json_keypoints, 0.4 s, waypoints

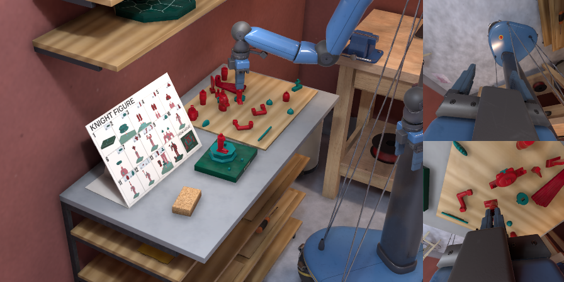R 451 -424 999, 0 -1 -100, -16 -99 1, 8. L 132 215 1010, -7 1 -100, 0 -100 -1, 78. Base. Camera 1271 1485 2170, -29 -77 -57, -94 34 1
{"right": {"points": [451.2, -422.9, 1118.7, 453.1, -409.8, 998.6, 448.8, -437.2, 998.8]}, "left": {"points": [141.2, 214.1, 1129.4, 132.5, 166.3, 1009.3, 132.4, 264.0, 1010.2]}, "base": [0.0, 0.0, 0.000]}

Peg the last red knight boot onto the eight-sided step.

{"right": {"points": [527.8, -296.0, 1132.2, 525.8, -286.4, 1012.1, 531.7, -305.4, 1012.2]}, "left": {"points": [141.2, 214.1, 1129.4, 132.4, 166.2, 1009.4, 132.4, 263.9, 1010.2]}, "base": [0.1, 0.0, 0.000]}
